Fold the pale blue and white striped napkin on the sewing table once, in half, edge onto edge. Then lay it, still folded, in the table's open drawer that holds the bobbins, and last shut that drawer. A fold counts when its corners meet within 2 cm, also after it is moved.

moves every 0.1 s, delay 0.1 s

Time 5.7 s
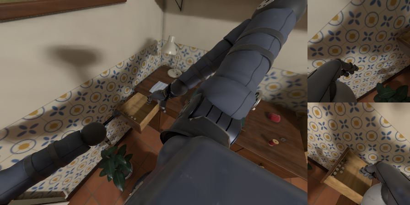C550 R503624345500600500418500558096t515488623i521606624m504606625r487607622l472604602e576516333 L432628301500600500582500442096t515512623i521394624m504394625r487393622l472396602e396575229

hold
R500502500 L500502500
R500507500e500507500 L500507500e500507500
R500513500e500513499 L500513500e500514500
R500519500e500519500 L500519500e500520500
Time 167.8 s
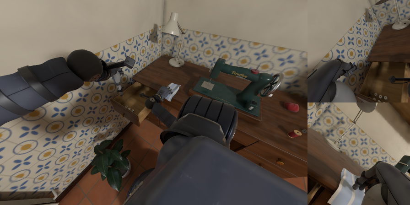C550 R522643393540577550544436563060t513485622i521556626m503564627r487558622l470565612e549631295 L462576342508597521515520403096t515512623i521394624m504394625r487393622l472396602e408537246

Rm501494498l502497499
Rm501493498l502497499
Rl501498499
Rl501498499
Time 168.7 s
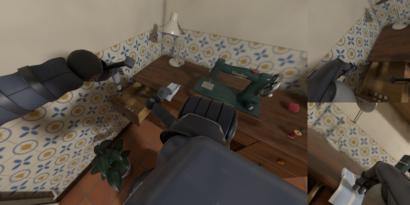C550 R522644393538577552544436563055t513485622i521556625m504555625r488556622l472558609e550631294 L462576342508597521515520403096t515512623i521394624m504394625r487393622l472396602e408537246

R501505499501498502500
R501504499501498502500
hold
R500501500
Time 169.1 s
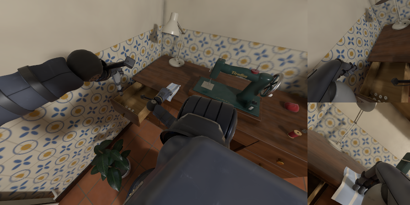C550 R522646393535577554544436563055t513485622i521556625m504555625r488556622l473558609e551630292 L462576342508597521515520403096t515512623i521394624m504394625r487393622l472396602e408537246

hold
hold
hold
hold
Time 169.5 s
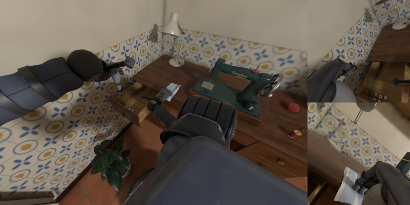C550 R522646393535577554544436563055t513486622i521556625m504556625r488556622l473558609e551631292 L462576342508597521515520403096t515512623i521394624m504394625r487393622l472396602e408537246

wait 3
Rt502508502
Rt503520504
Rt502520504
Rt502519503
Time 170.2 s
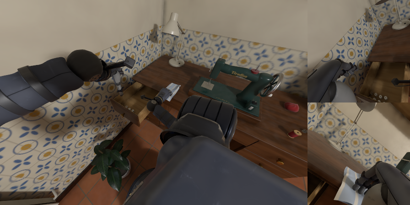C550 R522646393535577554544436563039t516502626i521556625m504556625r488556622l473558609e551631292 L462576342508597521515520403096t515512623i521394624m504394625r487393622l472396602e408537246

Rt502519501
Rt502518500
Rt502514499
Rt502510498
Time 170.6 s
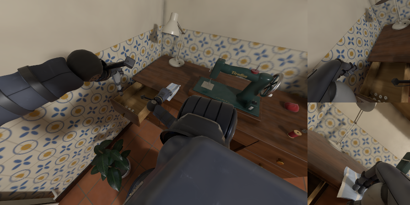C550 R522646393535577554544436563019t518521627i521556625m504556625r488556622l473558609e551631292 L462576342508597521515520403096t515512623i521394624m504394625r487393622l472396602e408537246

Rt501508498
hold
hold
hold
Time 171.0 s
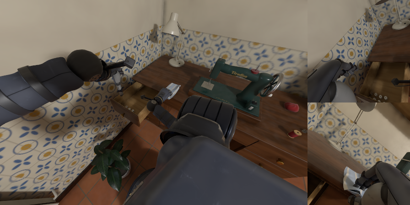C550 R522646393535577554544436563011t519530625i521556626m504556625r488556622l473558609e551631292 L462576342508597521515520403096t515512623i521394624m504394625r487393622l472396602e408537247

hold
R500500500t496508499i500494499m500495500r500495500l500496500
R500499500
R500499500i500494500m500494500r500495500l500495500
R499500499t499506500i500494499m500493499r500495500l500495500
R499500499t499506500i500493499m500493499r500495500l500495500
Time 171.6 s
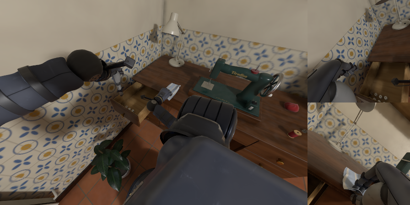C550 R522645393535577554544436563004t516534625i521553626m504554627r488552622l472554609e551631292 L462576342508597521515520403096t515512623i521394624m504394625r487393622l472396602e408537247

Rt499508499i499497499m500497498
Rt500510497i499494498m500494497
Rt502518494i498490496m501492496
Rt503524491i498486495m501490496
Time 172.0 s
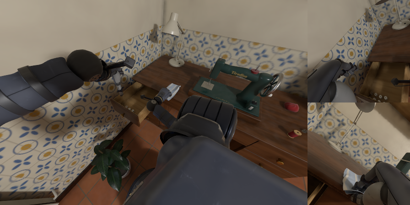C550 R522645392535576554544436562001t514535626i521552626m504552627r488547622l472549609e551631292 L462576342508597521515520403096t515512623i521394624m504394625r487393622l472396602e408537247

Rt503525490i499485494
R500503500
hold
Ri494489496m501489495
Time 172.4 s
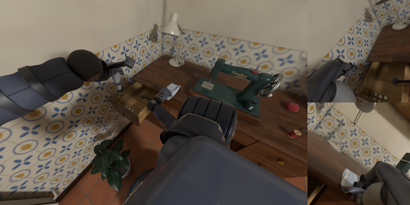C550 R522645393535576555544435562000t514536625i526548625m504552628r488547622l472549609e551631292 L462576342508597521515520403096t515512623i521394624m504394625r487393622l472396602e408537247

hold
hold
Ri495489495
hold
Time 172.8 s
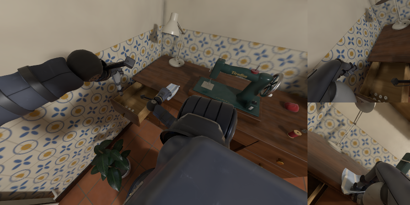C550 R522645392535576554544435562000t513536625i524548625m504553628r488547622l472549609e551631292 L462576342508597521515520403096t515512623i521394624m504394625r487393622l472396602e408537247

hold
Rt505524491
hold
R501499501
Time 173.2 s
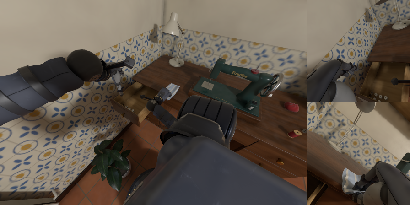C550 R522645392535576554544436562000t512537625i521550625m504553628r488547622l472549609e551631292 L462576342508597521515520403096t515512623i521394624m504394625r487393622l472396602e408537247

R501492502e503498505
R502484503
R502477503499501499500
R502473503
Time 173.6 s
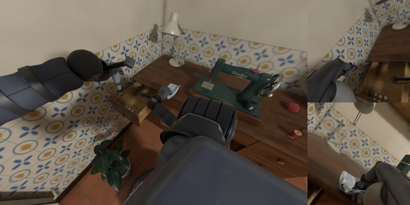C550 R523639393535577553544436563000t512537625i521550625m504552628r488548622l472549609e551630294 L462576342508597521515520403096t515512623i521394624m504394625r487393622l472396602e408537246

R502472504499501499500
R504471507500501499500
R507468511e502495517
R509467513e503493520
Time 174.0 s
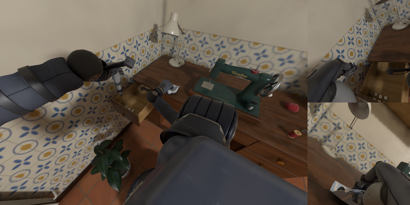C550 R525626396537577553544436563000t512537625i521550625m504552628r488548622l472549609e551629300 L462576342508597521515520403096t515512623i521394624m504394625r487393622l472396602e408537246

R511466514e502493520
R510466514e502492520
R510466514499498500500
R511467515499497500500
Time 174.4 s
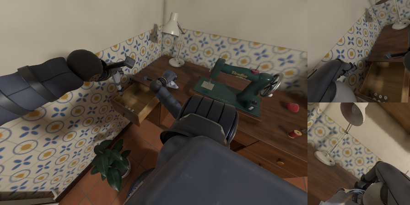C550 R529611403536577552544436564000t512537625i521550625m504552628r488548622l472549609e552625309 L462576342508597521515520403096t515512623i521394624m504394625r487393622l472396602e408537246

R511468515499496501500
R510471513499497501500
R508477510499497501500
R505486506
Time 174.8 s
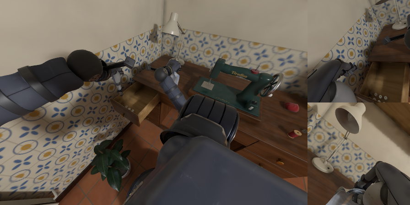C550 R533599408532579553541438567000t512537625i521550626m504552628r488548622l472549609e553621316 L462576342508597521515520403096t515512623i521394624m504394625r487393622l472396602e408537246

R502494503
R500498501500500500500
hold
R500500499
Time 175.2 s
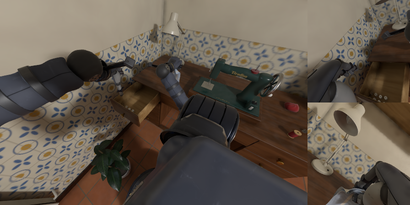C550 R534598409532579553541438567000t512537625i521550626m504552628r488548622l472549609e553621317 L462576342508597521515520403096t515512623i521394624m504394625r487393622l472396602e408537246

hold
hold
hold
hold
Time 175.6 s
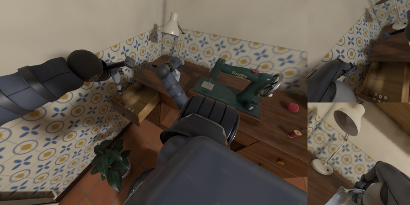C550 R534598409532579553541438567000t512537625i521550626m504552628r488548622l472549609e553621317 L462576342508597521515520403096t515512623i521394624m504394625r487393622l472396602e408537246

hold
hold
hold
hold
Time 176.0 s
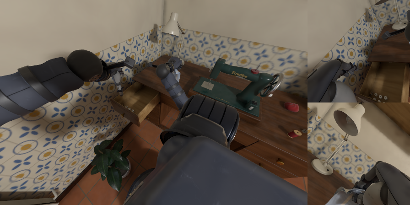C550 R534598409532579553541438567000t512537625i521550626m504552628r488548622l472549609e553621317 L462576342508597521515520403096t515512623i521394624m504394625r487393622l472396602e408537246

hold
hold
hold
hold
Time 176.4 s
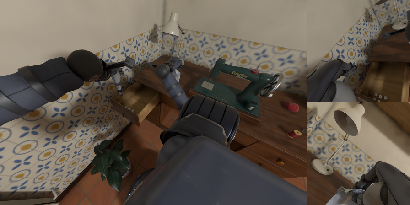C550 R534598409532579553541438567000t512537625i521550626m504552628r488548622l472549609e553621317 L462576342508597521515520403096t515512623i521394624m504394625r487393622l472396602e408537246

hold
R498499499499497500500e505498501
R495499498497494500500e506497501
R492498496495491501500e506497500
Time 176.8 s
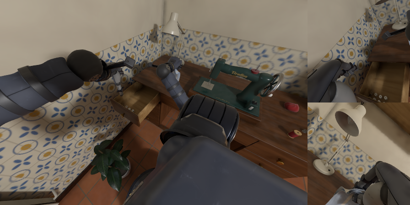C550 R533597409530580552538440570000t512537625i521550626m504552628r488548622l472549609e555620317 L462576342508597521515520403096t515512623i521394624m504394625r487393622l472396602e408537246

R489498495494487501500
R488498495493485501500
R487498495492484501500
R486498495492484501500
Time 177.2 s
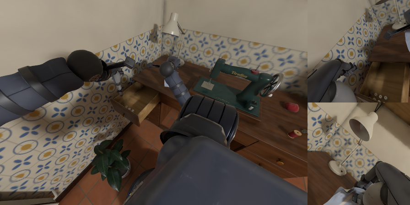C550 R527597407518586549522448583000t512537625i521550625m504552628r488548622l472549609e557619317 L462576342508597521515520403096t515512623i521394624m504394625r487393622l472396602e408538246

R486498494492484501500
R486498494492484501500
R486497495493483501500
R486497495493483502500
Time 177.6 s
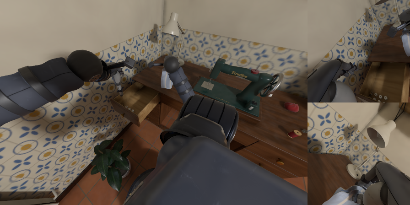C550 R521597404507590542504458590000t512537625i521550625m504552628r488548622l472549609e559617319 L462576342508597521515520403096t515512623i521394624m504394625r487393622l472396602e408538246

R486498495492484501500e506492508
R485498494492484501500e506491510
R484498494492484500500
R483499493493483499500
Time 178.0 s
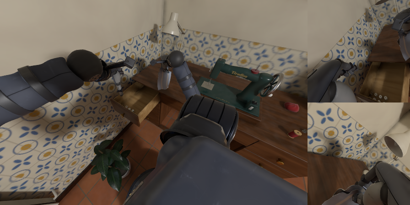C550 R514596401496595532482468593000t512537625i521550625m504552628r488548622l472549609e561614322 L462576342508597521515520403096t515512623i521394624m504394625r487393622l472396602e408537246

R482500493493483499500
R480500492493484498500
R478500492494484497500
R477501491494483497500
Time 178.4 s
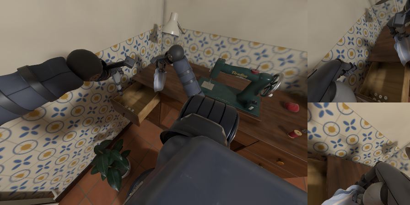C550 R506596398493598520458479588000t512537625i521550625m504552628r488548622l472549609e562610327 L462576342508597521515520403096t515512623i521394624m504394625r487393622l472396602e408537246

R477502490494483497500
R477501490494484496500
R477501491494484496500
R477502491494483496500
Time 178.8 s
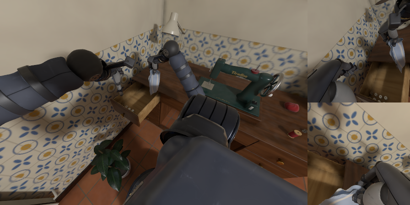C550 R494597393496600508434491574000t512537625i521550625m504552628r488548622l472549609e560603335 L462576342508597521515520403096t515512623i521394624m504394625r487393622l472396602e408537246

R477505490494484496500
R480511491495486497500
R483516493496489498500
R489518495498494499500
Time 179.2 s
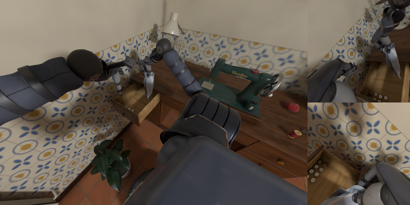C550 R487600389500600501420499560000t512537625i521550625m504552628r488548622l472549609e558600338 L462576342508597521515520403096t515512623i521394624m504394625r487393622l472396602e408537246

R495517498
R499511499
hold
hold
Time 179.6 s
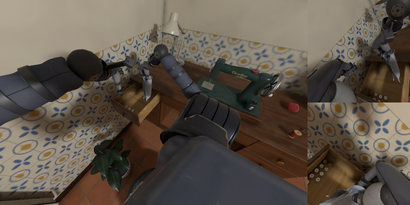C550 R484606388500600500418500558000t512537625i521550625m504552628r488548622l472549609e558602337 L462576342508597521515520403096t515512623i521394624m504394625r487393622l472396602e408537246

hold
hold
hold
hold
